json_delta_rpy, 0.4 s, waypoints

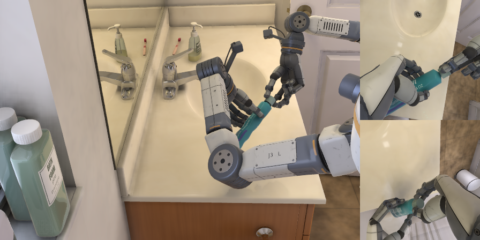R 442 -41 185, -7 90 -44, -26 -44 -86, 17, tips 15 29 124, 24 60 125, 5 64 125, -10 43 56, -22 42 51. L 442 25 161, -60 -48 -64, -79 25 56, 35, tips 16 -21 124, 22 -70 126, 4 -72 126, -13 -73 121, -28 -69 109. Camera -193 802 820, 65 -52 -56, -65 -76 -5

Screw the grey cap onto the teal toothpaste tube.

{"right": {"position": {"x": 0.0, "y": 0.3, "z": 0.1}, "rotation": {"roll": 0.0, "pitch": 0.1, "yaw": 0.0}, "grip": 0.28, "thumb": {"thumb_x": 0.5, "thumb_y": -5.5, "thumb_z": 0.3}, "index": {"index_x": 0.1, "index_y": 4.7, "index_z": 0.1}, "middle": {"middle_x": 0.0, "middle_y": 4.4, "middle_z": 0.1}, "ring": {"ring_x": 0.1, "ring_y": -0.4, "ring_z": 0.0}, "little": {"little_x": 0.4, "little_y": -0.1, "little_z": 0.2}}, "left": {"position": {"x": -0.2, "y": -0.1, "z": 0.5}, "rotation": {"roll": 0.0, "pitch": -0.1, "yaw": -0.1}, "grip": 0.22, "thumb": {"thumb_x": 1.4, "thumb_y": -35.1, "thumb_z": -12.1}, "index": {"index_x": -0.9, "index_y": 19.9, "index_z": -6.1}, "middle": {"middle_x": 0.5, "middle_y": 11.7, "middle_z": -4.0}, "ring": {"ring_x": 0.2, "ring_y": 5.4, "ring_z": -1.3}, "little": {"little_x": -0.4, "little_y": 0.4, "little_z": 0.0}}}
